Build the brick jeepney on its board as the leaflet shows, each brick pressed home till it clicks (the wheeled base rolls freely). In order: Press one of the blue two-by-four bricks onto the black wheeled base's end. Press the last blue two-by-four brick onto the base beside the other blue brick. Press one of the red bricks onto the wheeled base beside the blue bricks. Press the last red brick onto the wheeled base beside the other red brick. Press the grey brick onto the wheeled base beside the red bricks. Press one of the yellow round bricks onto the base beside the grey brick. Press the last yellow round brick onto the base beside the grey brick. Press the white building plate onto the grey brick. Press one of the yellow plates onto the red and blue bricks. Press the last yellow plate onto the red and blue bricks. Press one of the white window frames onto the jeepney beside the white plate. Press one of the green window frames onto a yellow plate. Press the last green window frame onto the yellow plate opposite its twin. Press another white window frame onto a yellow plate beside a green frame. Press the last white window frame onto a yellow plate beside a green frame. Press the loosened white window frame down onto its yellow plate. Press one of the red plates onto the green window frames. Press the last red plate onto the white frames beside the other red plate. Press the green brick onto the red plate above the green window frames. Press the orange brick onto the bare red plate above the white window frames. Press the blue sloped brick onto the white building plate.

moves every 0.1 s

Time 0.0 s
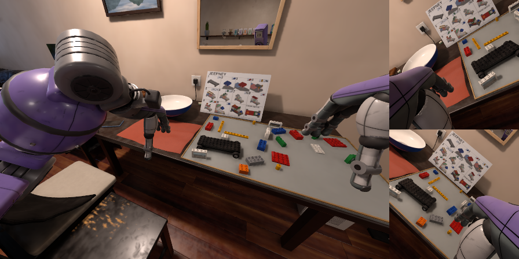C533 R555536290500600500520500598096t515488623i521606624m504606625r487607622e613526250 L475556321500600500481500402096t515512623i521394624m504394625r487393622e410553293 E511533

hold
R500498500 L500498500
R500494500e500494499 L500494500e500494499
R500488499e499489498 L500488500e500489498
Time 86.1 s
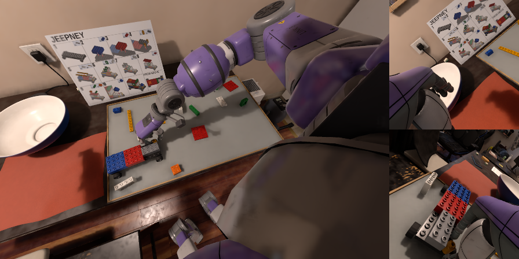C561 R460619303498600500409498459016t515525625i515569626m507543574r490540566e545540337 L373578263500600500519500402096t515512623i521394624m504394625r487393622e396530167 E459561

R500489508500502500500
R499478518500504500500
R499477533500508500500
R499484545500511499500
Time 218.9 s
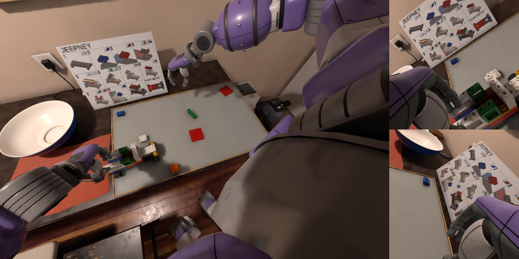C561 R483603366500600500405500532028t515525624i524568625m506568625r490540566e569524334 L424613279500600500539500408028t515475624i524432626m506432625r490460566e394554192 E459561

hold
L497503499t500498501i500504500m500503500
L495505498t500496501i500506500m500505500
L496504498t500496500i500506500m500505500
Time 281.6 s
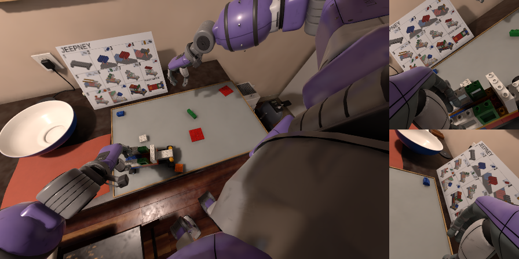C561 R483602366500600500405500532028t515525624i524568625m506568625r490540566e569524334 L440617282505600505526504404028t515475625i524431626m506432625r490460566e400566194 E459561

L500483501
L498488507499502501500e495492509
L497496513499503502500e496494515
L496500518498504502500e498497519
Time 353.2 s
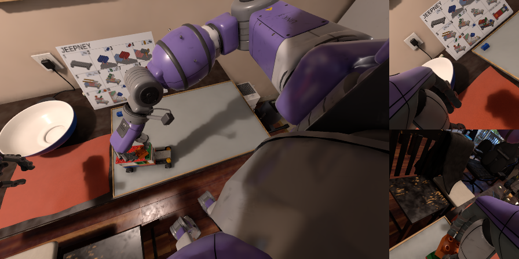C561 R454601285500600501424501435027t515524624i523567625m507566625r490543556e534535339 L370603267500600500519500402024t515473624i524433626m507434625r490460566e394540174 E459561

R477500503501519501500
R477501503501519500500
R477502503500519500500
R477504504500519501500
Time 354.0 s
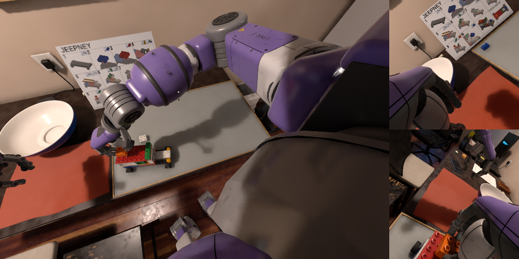C561 R436606288501600502402501482027t515525624i524567625m507566625r490543556e520544336 L370603267500600500519500402024t515473624i524433626m507434625r490460566e394540174 E459561

R493516501500506500500
R498510500500503500500
hold
R500501500
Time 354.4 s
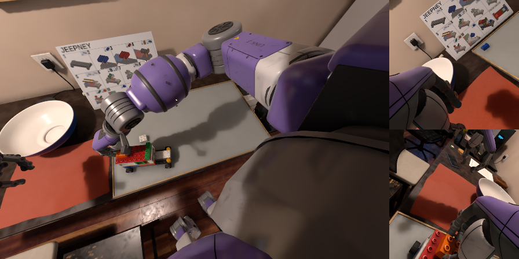C561 R434610288501600502401501486027t515525624i524567625m507566625r490543556e519547334 L370602267500600500519500402024t515473624i524433626m507434625r490460566e394540174 E459561

hold
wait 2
R501501500501500501500
R501503500
R500504500500500501500
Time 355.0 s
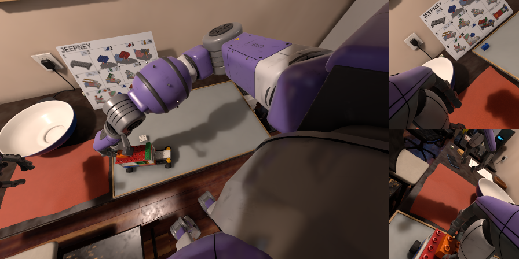C561 R435611288500600502401500486027t515525624i524567625m507566625r490543556e519548334 L370602267500600500519500402024t515473624i524433626m507434625r490460566e394540174 E459561

R500503501
hold
R500501500
hold
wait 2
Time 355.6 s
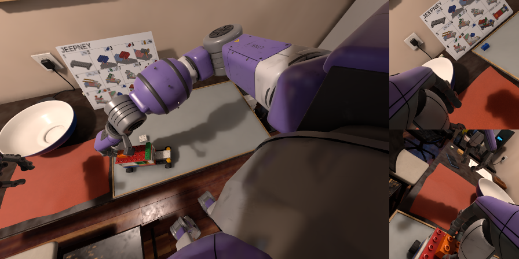C561 R435612288499600502401499486027t515525624i524567625m507566625r490543556e519549334 L370602267500600500519500402024t515473624i524433626m507434625r490460566e394540174 E459561

R500501500t501521494i499491498m499489495
R500502500t502524492i499489497m499487494
Rt502526492i498488497m499485494
R500501501
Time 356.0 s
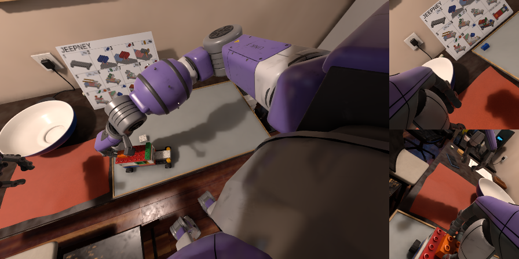C561 R434612288499600502401499486026t515525624i524566625m506566625r490543556e519549334 L370602267500600500519500402024t515473624i524433626m507434625r490460566e394540174 E459561

R500501499
R500501498
R500501499
R500501502
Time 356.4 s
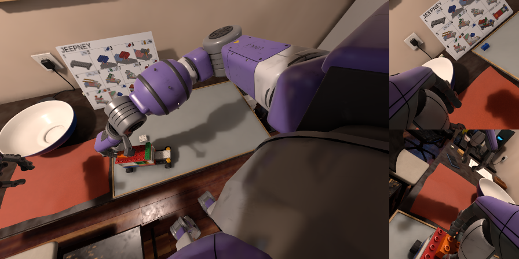C561 R434612288499600502401499486026t515525624i523566625m506565625r490543556e519549334 L370602267500600500519500402024t515473624i524433626m507434625r490460566e394540174 E459561

R500502502
R500502500
R500505500
R501508500
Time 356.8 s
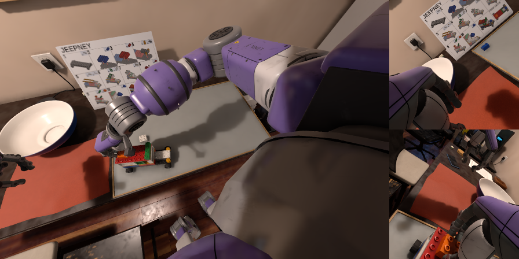C561 R434613288499600502401499486026t515525624i523566625m506565625r490543556e519550334 L370602267500600500519500402024t515473624i524433626m507434625r490460566e394540174 E459561

R501510501
R501510501
R501509501
hold
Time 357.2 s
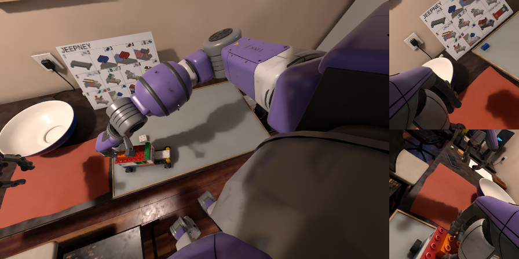C561 R434613288498600502401499486026t515525624i523566625m506565625r490543556e519551334 L370603267500600500519500402024t515473624i524433626m507434625r490460566e394540174 E459561

Ri499488496m499487495
hold
Rt502525493m500488496
R501504500t502522493i499490497m500489496
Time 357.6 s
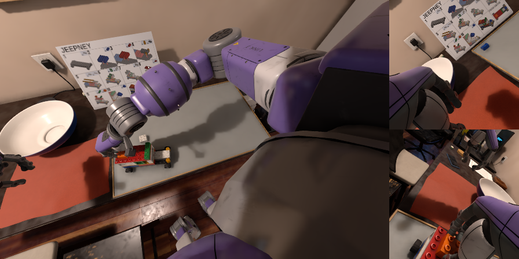C561 R434613288499600502401499486026t515525624i524566625m506565625r490543556e519550334 L370603267500600500519500402024t515473624i524433626m507434625r490460566e394540174 E459561

R500500500500500500500t502520495i499491498m500490497
R500497500500500500500t501519495
R501495500t501518495i499492498m499491497
R501495500t501517496
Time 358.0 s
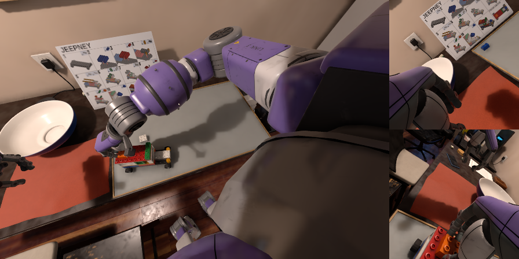C561 R435612288499600502401499486027t515524624i524566625m506566625r490543556e520550334 L370602267500600500519500402024t515473624i524433626m507434625r490460566e394540173 E459561

hold
Rt501516496i499493498
Rm500492497
hold
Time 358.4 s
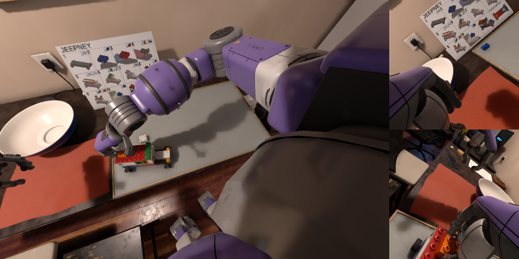C561 R435612288499600502401499486027t515524624i524566625m506565625r490543556e520550334 L370602267500600500519500402024t515473624i524433626m507434625r490460566e394540173 E459561

hold
hold
R499502500t501516496
R498504500
R499504500
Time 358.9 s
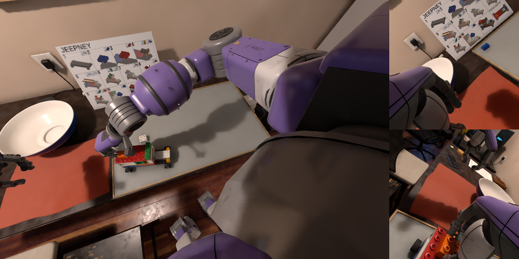C561 R434613288499600502401499486027t515524624i524566625m506565625r490543556e519550333 L370602267500600500519500402024t515473624i524433626m507434625r490460566e394540173 E459561

R500502499
hold
hold
R500501500
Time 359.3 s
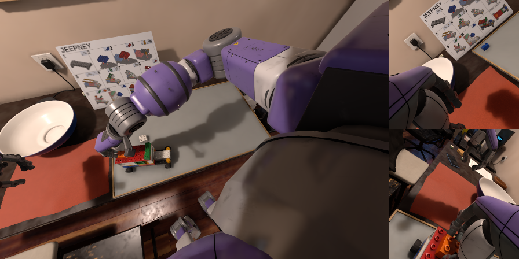C561 R434613288499600502401499486027t515524624i524566625m506565625r490543556e519550333 L370602267500600500519500402024t515473624i524433626m507434625r490460566e394540173 E459561

Rt501512498i499495499m500494498
Rt500504499i500498499m500498499
R500500500t500499500i500501500m500501500
Rt500499500i500501500m500501500
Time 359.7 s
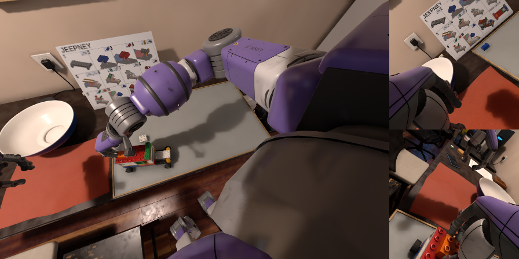C561 R434613288499600502401499486029t515523624i524567625m506566625r490543556e519550333 L370602267500600500519500402024t515473624i524433626m507434625r490460566e394540174 E459561

Rt500499500i500502500m500502500
Rt500498500i500503500m500502500
Rt500495500i500506500m500507500r500499501
Rt500494500i500507500m500508500r500499505
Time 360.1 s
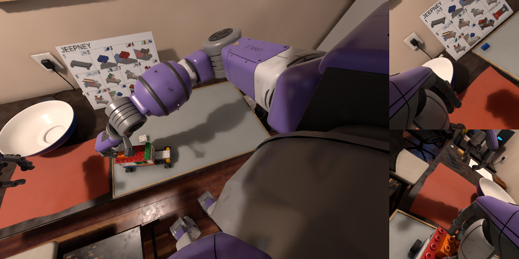C561 R434613288499600502401499486035t515520625i524571625m506570626r490543556e519550333 L370602267500600500519500402024t515473624i524433626m507434625r490460566e394540174 E459561

Rt500497500r500498506
Ri500503500r500498506
Rr500499505
R500499500
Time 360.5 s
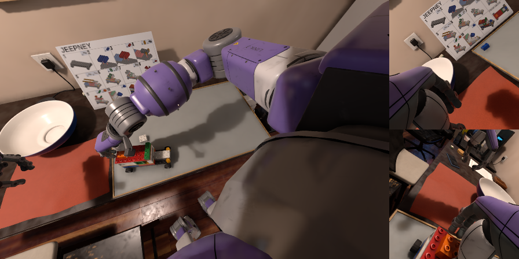C561 R434613288499600502401499486044t515517625i524576625m506576626r490540564e519550333 L370602267500600500519500402024t515473624i524433626m507434625r490460566e394540174 E459561

L500499500
Rr500500501e498498502 Le499502499
R500499500e497501504 Le499504499
Re498505504 Le499507498
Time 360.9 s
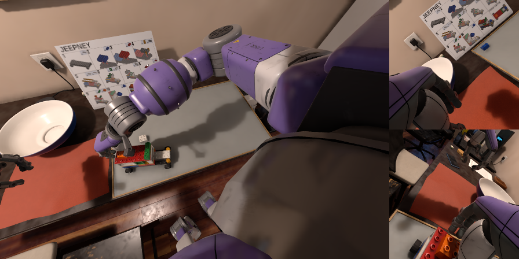C561 R435611288499600502401499486044t515517625i524576625m506576626r490540566e519549334 L371601267500600500519500402024t515473624i524433626m507434625r490460566e394539173 E459561

Re498507505 L499498500e499508498
Re498509505 Le498509498
Re497511506 Le498511498
Re497510506 Le498513498
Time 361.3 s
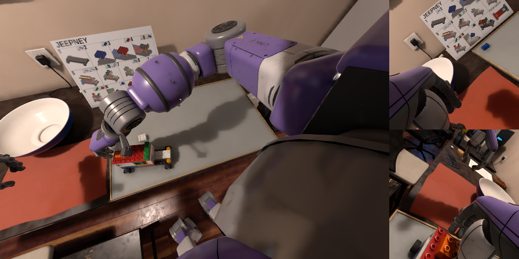C561 R436605286499600502401499486044t515517625i524576625m506576626r490540566e520546334 L372594265500600500519500402024t515473624i524433626m507434625r490460566e395537170 E459561

Re497511506 Le498514498
Re496511506 Le498515498
Re496512506 Le498516499
Re496512505 L500499500500499500500e498517499
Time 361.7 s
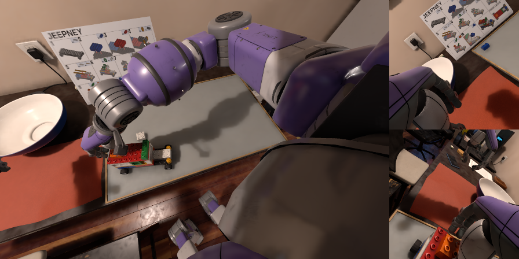C561 R438595283499600502401499486044t515517625i524576625m506576626r490540566e521542334 L374585262500600500519500402024t515473624i524433626m507434625r490460566e396534167 E459561

Re496512504 Le498517500
Re496511504 Le498517500
Re496511504 Le498517501
Re496511504 Le498517501
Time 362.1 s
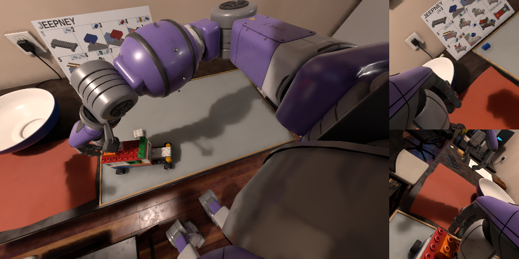C561 R440586282499600502401499486044t515517625i524576625m506576626r490540566e521537334 L376575261500600500520500402024t515473624i524433626m507434625r490460566e397531165 E459561

Re496511504 L500500500e498518502
R500500500e496509503 Le498517502
Re496509503 Le498516502
Re496509502 Le498514502
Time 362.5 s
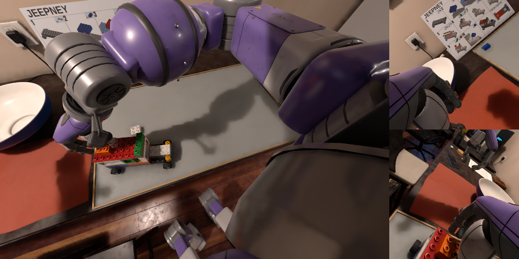C561 R441577280499600502401499486044t515517625i524576625m506576626r490540566e521532334 L377566259500600500520500402024t515473624i524433626m507434625r490460566e398529164 E459561

Re496508502 L500501500e498513503
Re497507502 Le498512503
R500501500e497506502 Le498511503
Re498505501
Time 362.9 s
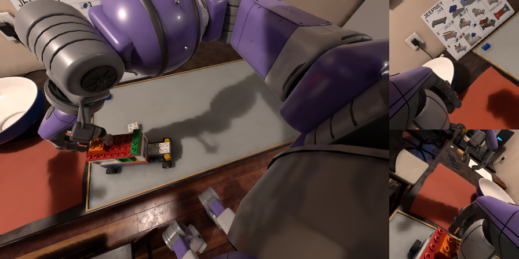C561 R442570279499600502401499486044t515517625i524576625m506576626r490540566e521529334 L378560258500600500520500402024t515473624i524433626m507434625r490460566e398528164 E459561

R500501500e498504501 L500501500e499507502
Re498503501 Le500506503
hold
hold
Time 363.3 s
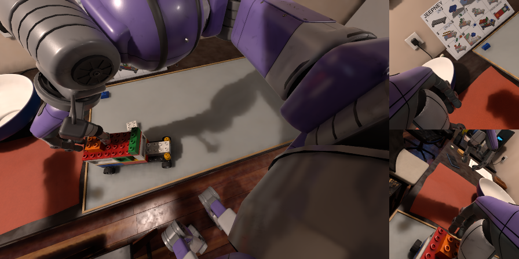C561 R443567279499600502401499486044t515517625i524576625m506576626r490540566e521528334 L379557258500600500520500402024t515473624i524433626m507434625r490460566e398527164 E459561

hold
hold
R496491507i500501500m500501500
R492482516
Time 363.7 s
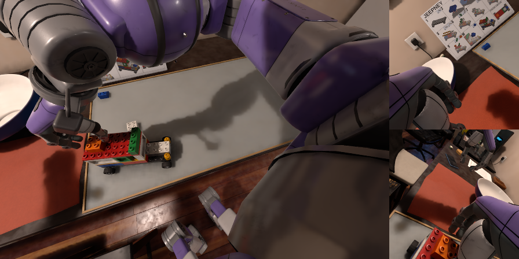C561 R441565281499600502401499486045t515517625i524577625m506576626r490540566e521527334 L379557258500600500520500402024t515473624i524433626m507434625r490460566e398527164 E459561

R486484528500499500500
R480492539500498500500
R478501544499498500500
R478506545499498500500
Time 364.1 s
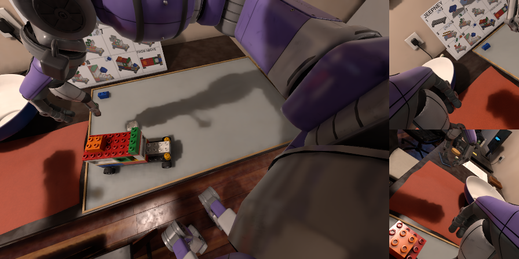C561 R433562297499600501401499483045t515517625i524577625m506577626r490540566e523526335 L379557258500600500520500402024t515473624i524433626m507434625r490460566e398527164 E459561

R478509544500498500500
R477510543500498500500e493504498
R477512543500498500500
R478513544500498500500
